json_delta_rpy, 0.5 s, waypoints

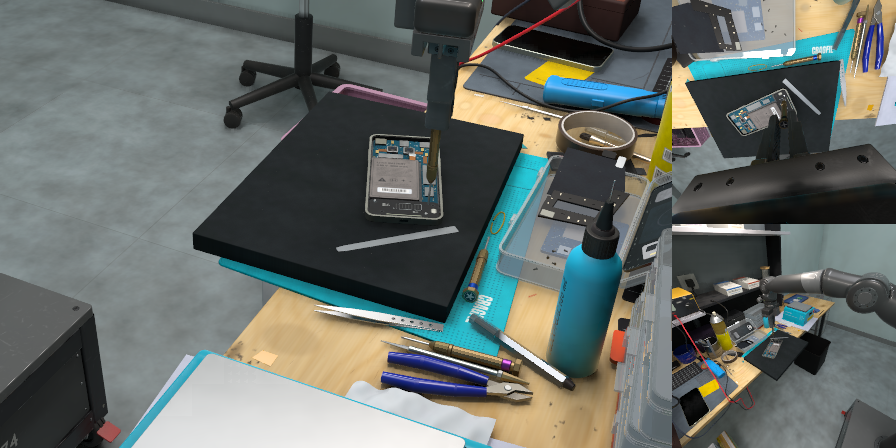R 842 35 141, 0 0 -100, 19 -98 0, 13. Camera 1056 -688 532, -32 76 -57, 91 42 4

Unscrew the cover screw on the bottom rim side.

{"arm": {"position": {"x": -1.0, "y": -2.6, "z": 0.0}, "rotation": {"roll": -0.3, "pitch": 0.1, "yaw": -67.6}, "grip": 0.08}}
